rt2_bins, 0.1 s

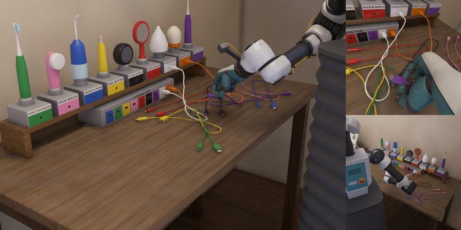R 222 -470 65, 43 -14 -89, -27 -96 2, 5, tips 18 32 107, 18 60 109, 7 45 63, -11 44 55, -22 42 51. Base. Camera 881 655 533, -38 -84 -38, -91 42 -1

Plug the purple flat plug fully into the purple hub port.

0 135 115 133 128 128 109 255 128 129 128 128 127 127 128 128 128 128 128 128 128 128 128 128 128 128
